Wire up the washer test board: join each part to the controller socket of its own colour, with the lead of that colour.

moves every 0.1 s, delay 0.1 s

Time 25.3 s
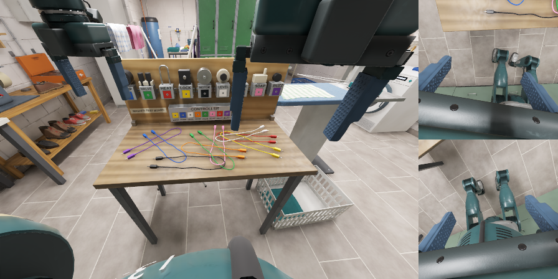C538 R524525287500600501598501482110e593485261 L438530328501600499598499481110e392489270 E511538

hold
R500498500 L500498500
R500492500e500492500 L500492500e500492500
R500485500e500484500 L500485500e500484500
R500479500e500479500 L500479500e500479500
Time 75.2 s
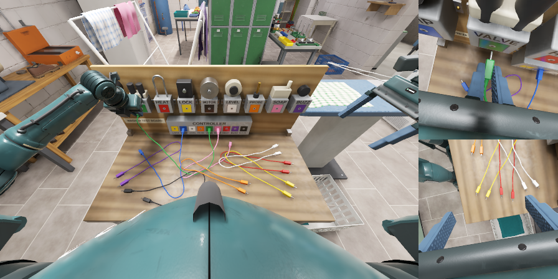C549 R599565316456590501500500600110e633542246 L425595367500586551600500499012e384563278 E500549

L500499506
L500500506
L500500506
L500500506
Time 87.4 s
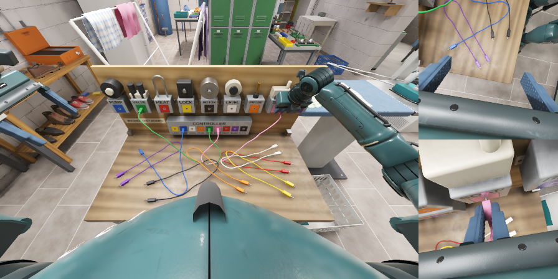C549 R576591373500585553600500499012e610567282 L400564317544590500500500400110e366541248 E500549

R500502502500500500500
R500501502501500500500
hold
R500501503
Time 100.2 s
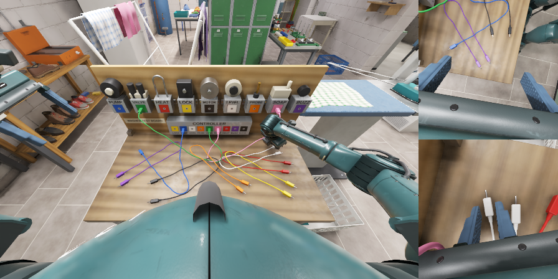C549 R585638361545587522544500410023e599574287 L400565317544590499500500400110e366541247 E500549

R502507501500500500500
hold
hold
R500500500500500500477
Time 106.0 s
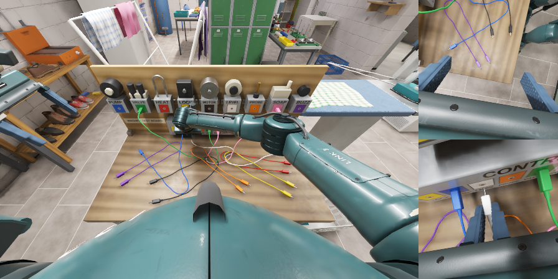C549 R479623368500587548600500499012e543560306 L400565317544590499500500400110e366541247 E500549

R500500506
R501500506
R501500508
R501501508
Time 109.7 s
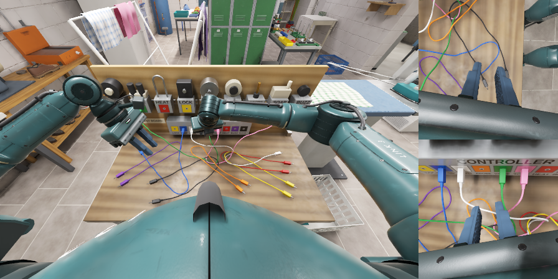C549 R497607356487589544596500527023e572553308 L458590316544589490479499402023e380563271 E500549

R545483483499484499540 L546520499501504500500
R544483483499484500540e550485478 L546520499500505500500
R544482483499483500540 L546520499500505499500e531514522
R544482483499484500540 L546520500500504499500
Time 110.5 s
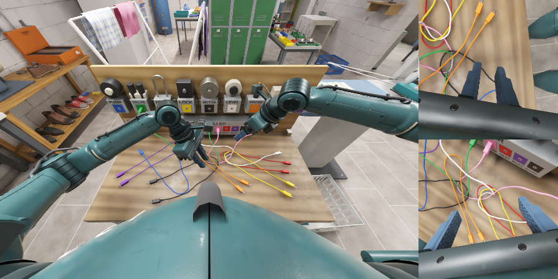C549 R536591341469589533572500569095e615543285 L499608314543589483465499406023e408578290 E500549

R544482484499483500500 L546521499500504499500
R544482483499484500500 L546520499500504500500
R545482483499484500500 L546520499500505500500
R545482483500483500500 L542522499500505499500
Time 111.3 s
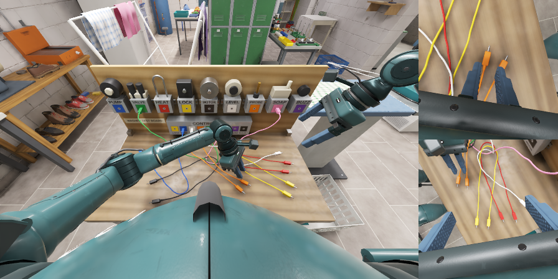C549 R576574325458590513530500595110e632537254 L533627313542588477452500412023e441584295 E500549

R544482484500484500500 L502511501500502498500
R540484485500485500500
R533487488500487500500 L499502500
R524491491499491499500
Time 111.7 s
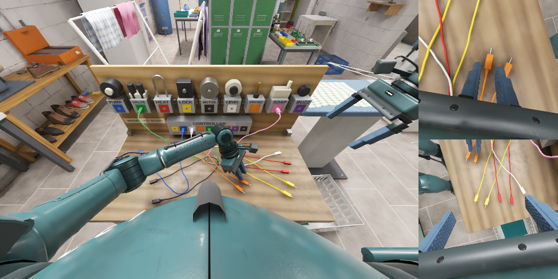C549 R594567318456590504508500600110e634535246 L535632314543587475450500413023e443586294 E500549

R515494494499495499500
R507497498
R502499500500499500500
hold
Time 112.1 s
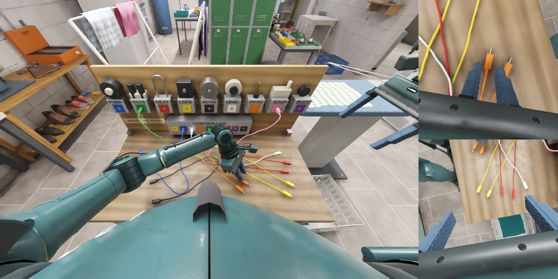C549 R600565316456590500501500600110e634535245 L534632313543587475450500413023e443586294 E500549

hold
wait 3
R499501500
hold
hold
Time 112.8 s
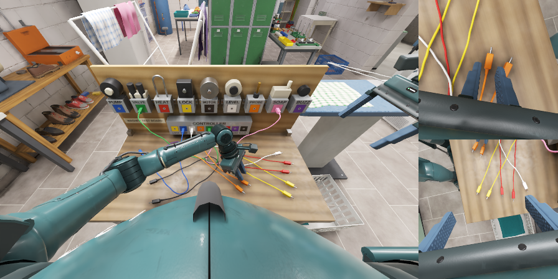C549 R599565316456590500500500600110e634535245 L534632313543587475450500413023e443586294 E500549

hold
L502503498500500500496
L504508497
L506513496
L507516495500501500500
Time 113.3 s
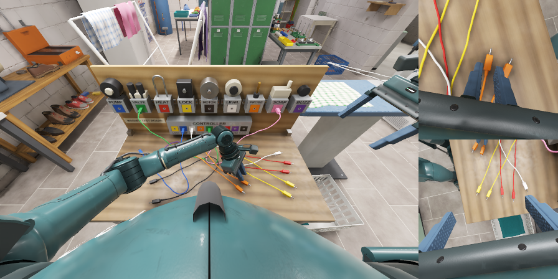C549 R599565316456590500500500600110e634535245 L535633313543587475450500413019e444586293 E500549

L506516496
L504513497500500500500
L503509499
L502506499
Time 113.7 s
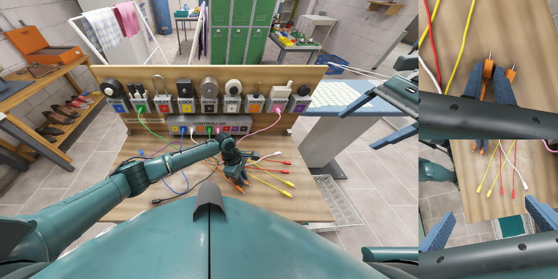C549 R599565316456590500500500600110e634535245 L538640311543587475449500414019e446588291 E500549

hold
L500501500
L500500500500500500481
hold
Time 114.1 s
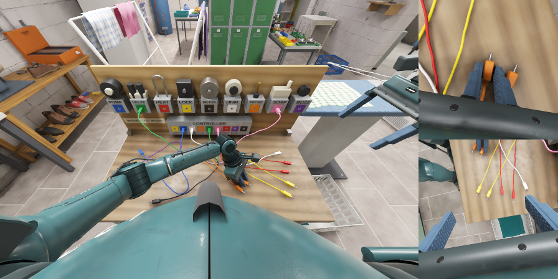C549 R599565316456590500500500600110e634535245 L538642311543587475449500414019e447589291 E500549

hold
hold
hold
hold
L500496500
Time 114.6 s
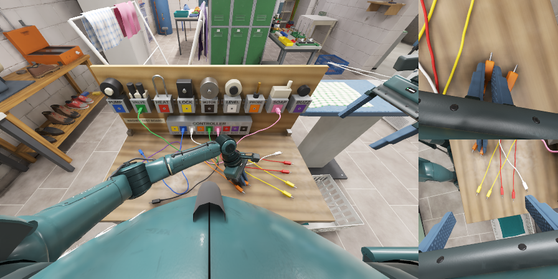C549 R599565316456590500500500600110e634535245 L538642311543587475449500414012e447589291 E500549

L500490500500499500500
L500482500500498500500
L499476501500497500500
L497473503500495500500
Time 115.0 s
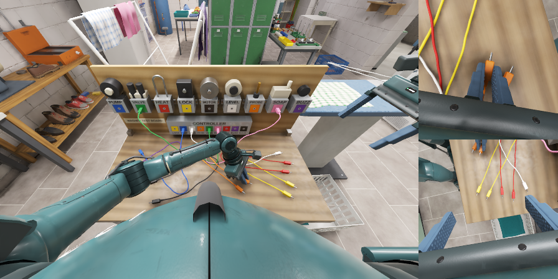C549 R599565316456590500500500600110e634535245 L538636311544587476451500413013e446588292 E500549

L494474505500492500500
L491478508500489500500
L488483512499486500500
L486487514499484499500
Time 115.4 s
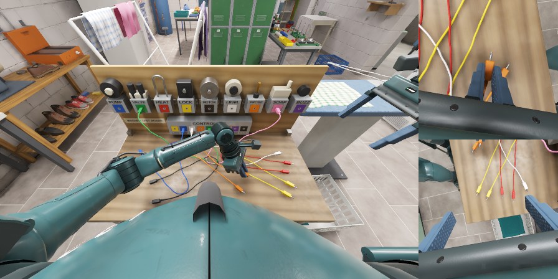C549 R599565316456590500500500600110e634535245 L535625314547587482464500407012e442586293 E500549

L484491516500483500500
L483493516500482500500
L483494516500482500500
L483496517500483500500
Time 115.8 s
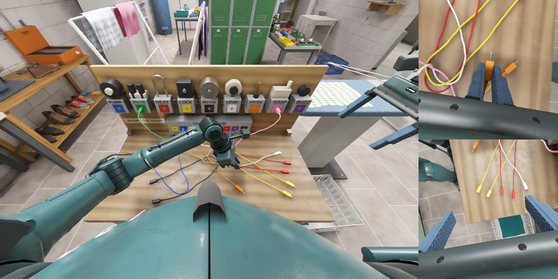C549 R599565316456590500500500600110e634535245 L528621321550586495490500401012e434586293 E500549

L482498518500483500500
L482499517500482500500
L482499517500482500500
L482499517500482500500e488499497
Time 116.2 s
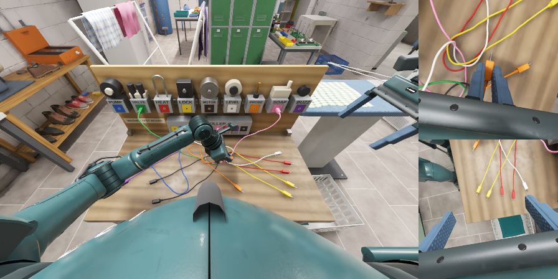C549 R599565316456590500500500600110e634535245 L520620328549587508517500401012e428587290 E500549

L483499517500482500500
L483499518500483500500
L482500517500483500500
L481499518501482500500
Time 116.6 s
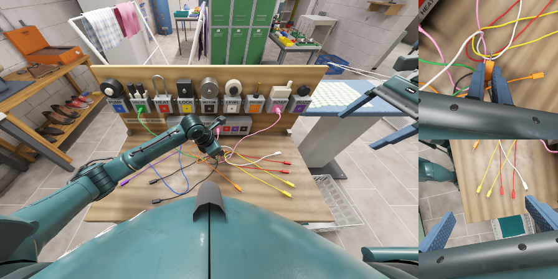C549 R599565316456590500500500600110e634535245 L512620336545587521543499410012e423588289 E500549

L482499518501482500500
L483499517500482500500
L483499517500482500500
L482499517500482500500
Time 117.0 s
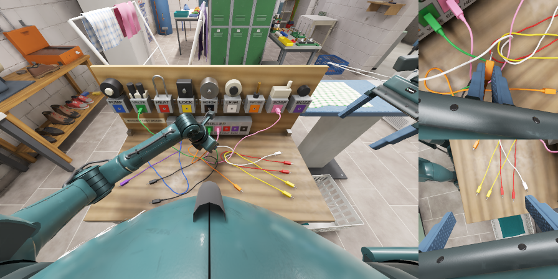C549 R599565316456590500500500600110e634535245 L504620344538587533566500425012e421588287 E500549

L481499518500483500500
L482499518500483500500
L482499518500482500500
L483499517500482500500
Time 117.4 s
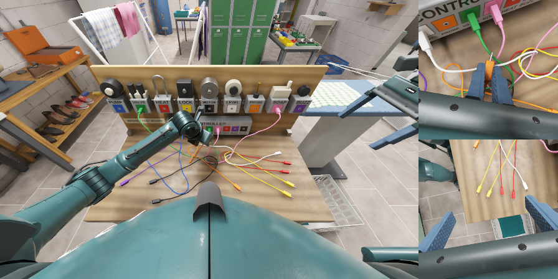C549 R599565316456590500500500600110e634535245 L496619352528587542584500445012e421589287 E500549

L485500517500482500500
L488501517500482500500
L491502516500482500500
L495505515501483500500
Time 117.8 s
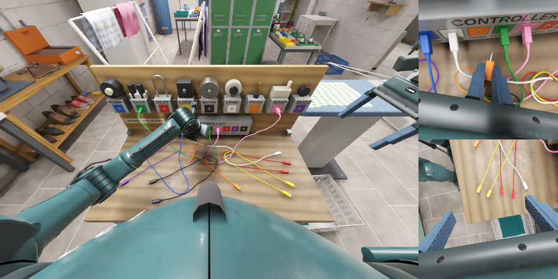C549 R599565316456590500500500600110e634535245 L490620359515587547595500470012e424589287 E500549

L498508514501484500500
L499510512500486500500
L500510510500488500500
L500508506500492500500
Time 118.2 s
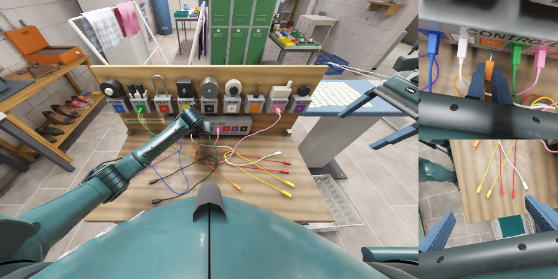C549 R599565316456590500500500600110e634535245 L489624365503587550600500493012e431590289 E500549

L500505503500495500500
L500503501
hold
hold
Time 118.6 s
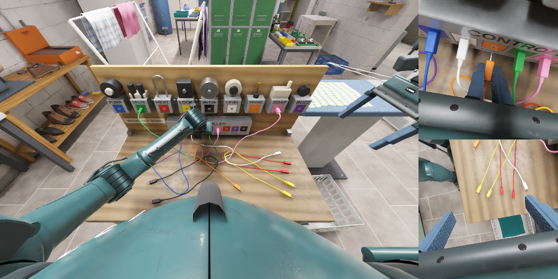C549 R599565316456590500500500600110e634535245 L489626366500587550600500500012e434590289 E500549

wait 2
L501499500
L501499502
L501499504
L500500505
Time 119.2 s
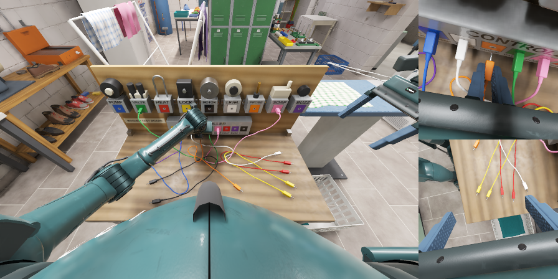C549 R599565316456590500500500600110e634535245 L489625367500587550600500500012e434590289 E500549

L500500506
L500500506
L500499506
R500500501 L500500506
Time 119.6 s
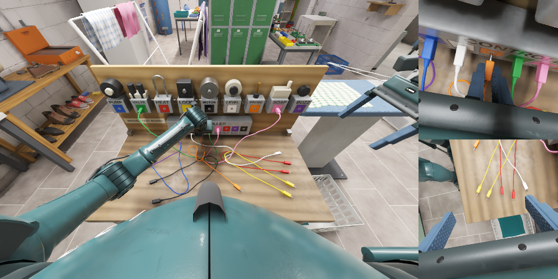C549 R599565316456590500500500600110e634535245 L490625369500587550600500500012e435589291 E500549

L501500507
L501500507
L501500507
L501500509
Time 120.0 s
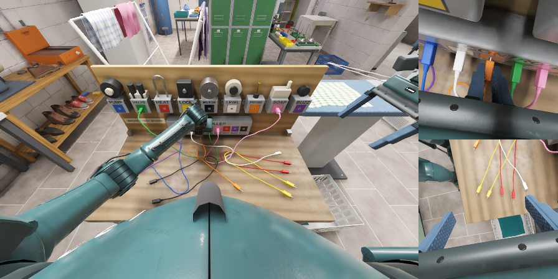C549 R599565316456590500500500600110e634535245 L489625371500587549600501500012e436588292 E500549

L501500510
L501500511
L501500511
L501500513
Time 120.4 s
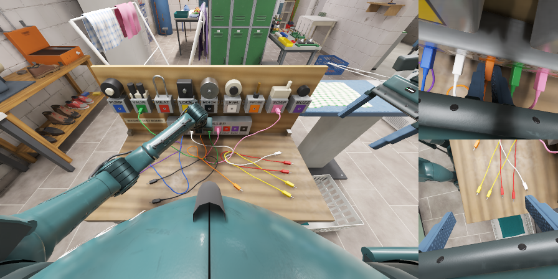C549 R599565317456590500500500600110e634535246 L490625372499588548600501500012e438587293 E500549

L501500516
L501501502501500499500
hold
hold
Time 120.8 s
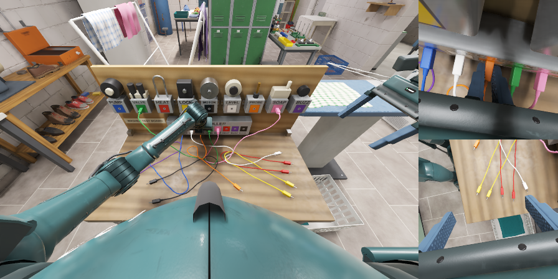C549 R599565316456590500500500600110e634535245 L489625372500588547600500500012e438587293 E500549

L501501502502500500500
hold
hold
L501500500502501499500
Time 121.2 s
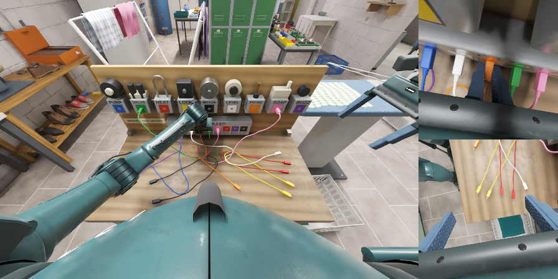C549 R599565316456590500500500600110e634535245 L489625372499588548600501500012e437587292 E500549

L501500499
L501500498
hold
hold
R495502499500500500460 L501500499500500500511
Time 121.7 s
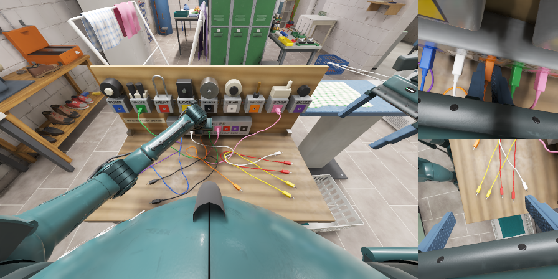C549 R599565316456590500500500600110e634535245 L489625372500587550600500499012e437588291 E500549

R488505498500500500460 L501500500
R478509496500499500460
R470513495500499501460 L501499499
R462516493500499501460 L501497496
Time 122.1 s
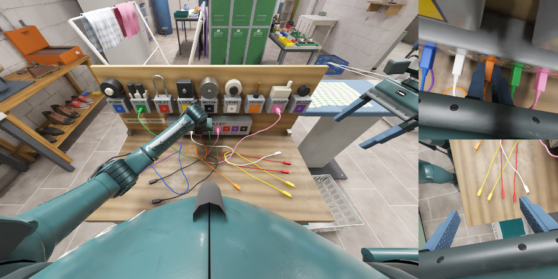C549 R594567316456590500500500600090e634535245 L489625372500587550600500500012e437588292 E500549

R457518492500499501460 L500495493500501500500
R454518492500498500460 L499490489499503500500
R454518493500498500460 L497485485498504500500
R455518493500499501500 L492481482498506500500
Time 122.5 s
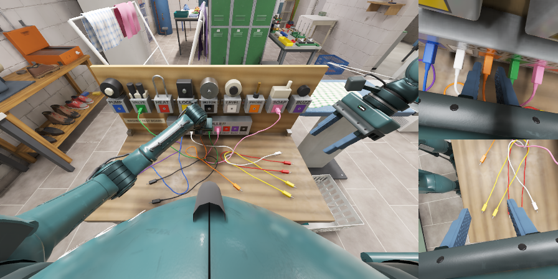C549 R575575313456590498497500600054e633537248 L490623369501587549600500497023e435588291 E500549

R455519492500499501500 L487479480498509500500
R454518492 L478479480498512501500
R454518493500499501500e491507527 L471479481499514501500
R454519493500498501500e490506529 L466480481499516501500
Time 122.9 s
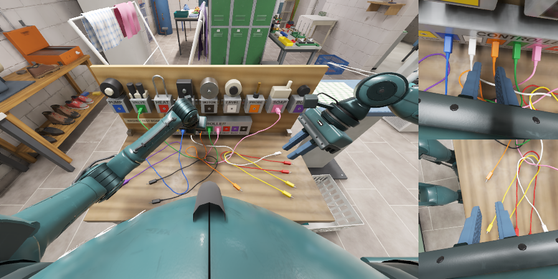C549 R555583310455589498496501600023e631540257 L484614360507588546599500484023e425588289 E500549

R455518493 L465480481499518500540
R455518493501499501500 L464480481499518500540
R455519492501498501500 L464479481499518501540
R455518492 L464479481499517501540
